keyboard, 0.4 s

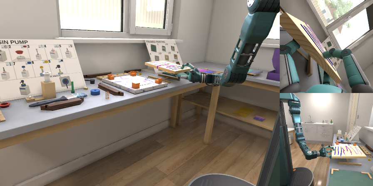R 289 212 1271, -67 -35 66, 73 -47 50, 87, tips 0 -75 151, -2 -1 134, -67 38 152. Base. Camera 1086, 1 31 95, 100 -5 0

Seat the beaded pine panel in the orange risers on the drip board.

> d1 r5 s1 i1 j1 z3
